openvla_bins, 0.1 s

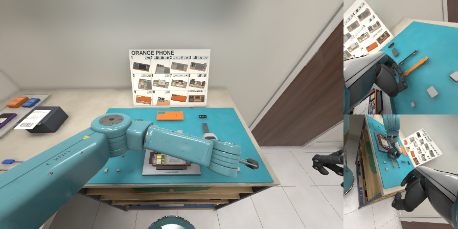R 399 163 296, 0 70 72, -65 -54 53, 13, tips 17 27 106, 17 67 108, 6 44 74. L 150 155 483, 9 69 72, 1 72 -69, 0, tips 17 -35 106, 19 -54 109, 6 -44 70. Base. Head 0 46. Camera 466, 0 -70 -72

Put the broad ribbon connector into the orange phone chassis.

128 128 128 128 128 128 34 128 128 128 128 128 128 128 128 128 128 127 127 128 128 128 1 128 128 128 128 128 128 128 128 127 128 128 128 128 128
